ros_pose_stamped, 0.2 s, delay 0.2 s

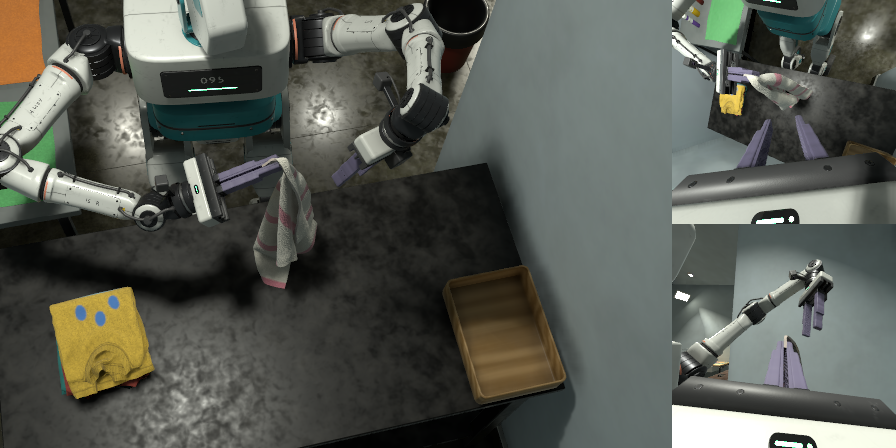R 387 102 442, -13 92 36, 98 18 -11, 3. L 449 234 501, -9 -36 -93, -49 83 -27, 44. Base. Camera 1182 7 1882, -41 12 -90, 13 99 7
right_pose: {position: {x: 0.3873, y: 0.1022, z: 0.4424}, orientation: {x: -0.396, y: -0.402, z: -0.504, w: 0.653}}
right_gripper: {position: 0.0031}
left_pose: {position: {x: 0.4494, y: 0.2336, z: 0.5006}, orientation: {x: 0.240, y: -0.952, z: 0.164, w: 0.090}}
left_gripper: {position: 0.0436}
base: {forward: 0.0000, left: 0.0000, turn_left: 0.000}

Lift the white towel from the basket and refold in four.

right_pose: {position: {x: 0.3894, y: 0.0970, z: 0.4536}, orientation: {x: -0.441, y: -0.458, z: -0.507, w: 0.581}}
right_gripper: {position: 0.0000}
left_pose: {position: {x: 0.4479, y: 0.2620, z: 0.4828}, orientation: {x: 0.273, y: -0.933, z: 0.191, w: 0.135}}
base: {forward: -0.0001, left: 0.0000, turn_left: 0.000}
